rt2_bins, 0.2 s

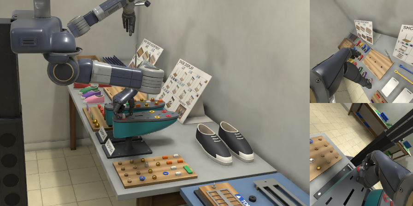R 346 -27 154, -5 -2 -100, -95 -31 6, 5, tips 18 32 106, 18 60 108, 7 44 69, -10 40 61, -21 40 56. L 540 559 428, -1 0 -100, -34 -94 1, 96, tips 15 12 123, 21 -106 124, 4 -106 125, -13 -107 122, -28 -104 102. Base. Camera -42 -1451 753, 33 88 -33, 94 -33 6

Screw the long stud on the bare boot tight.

0 129 128 128 128 126 42 255 128 128 128 128 128 128 128 128 127 128 128 126 127 128 127 128 128 128 128 128 128 0 128 128 128 128 128 128 128 128 128 128 128 128 128 128 128 128 128 128
